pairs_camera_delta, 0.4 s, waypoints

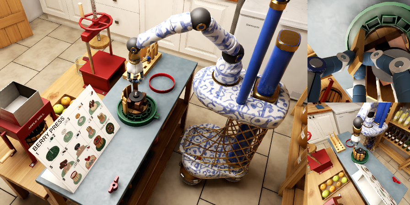R -102 -122 1443, -4 60 80, 14 79 -59, 6, tips 0 -14 147, 9 6 145, -7 5 146. Base. Camera 1164, 1 -67 -74

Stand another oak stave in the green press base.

position x=+2 y=+8 z=+2 grip=-6 thumb thumb_x=+0 thumb_y=+12 thumb_z=-6 index index_x=+1 index_y=-6 index_z=-1 middle middle_x=+1 middle_y=-9 middle_z=-3 | base forward=+0 left=-1 turn_left=+0.0
